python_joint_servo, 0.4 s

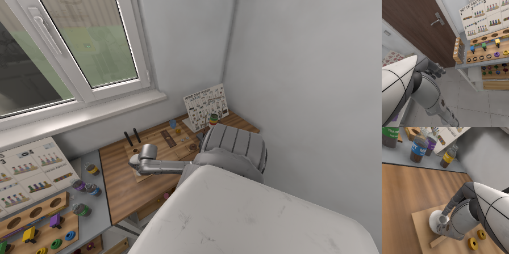R joints -1 27 -20 109 12 -62 21, 529 -295 36, 0 0 -100, 99 13 0, 11, tips 15 29 134, 17 65 136, 7 48 75, -11 43 66. L joints -3 56 28 134 61 -96 22, 451 511 371, 0 0 -100, -100 0 0, 104, tips 9 10 133, 25 -112 135, 6 -113 135, -11 -113 131. Torso joints 811. Base. Head -66 44. Camera 86 -74 774, 29 -66 -70, -91 -40 0
right.servo_j([-0.020, 0.464, -0.352, 1.906, 0.211, -1.086, 0.366])
right.gripper.move(0.011)
right.move_thumb(0.015, 0.029, 0.134)
right.move_index(0.017, 0.065, 0.136)
right.move_middle(0.007, 0.048, 0.075)
right.move_ring(-0.011, 0.043, 0.066)
left.servo_j([-0.055, 0.974, 0.495, 2.343, 1.059, -1.676, 0.384])
left.gripper.move(0.104)
left.move_thumb(0.009, 0.010, 0.133)
left.move_index(0.025, -0.112, 0.135)
left.move_middle(0.006, -0.113, 0.135)
left.move_ring(-0.011, -0.113, 0.131)
torso.move(0.811)
base.move(0.000, 0.000, 0.000)
head.move(-1.155, 0.769)

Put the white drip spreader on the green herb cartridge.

right.servo_j([-0.100, 0.552, -0.267, 2.039, 0.283, -1.140, 0.373])
right.gripper.move(0.000)
right.move_thumb(0.016, 0.044, 0.130)
right.move_index(0.019, 0.050, 0.131)
right.move_middle(0.007, 0.048, 0.070)
right.move_ring(-0.011, 0.045, 0.061)
left.servo_j([-0.056, 0.974, 0.497, 2.344, 1.060, -1.676, 0.385])
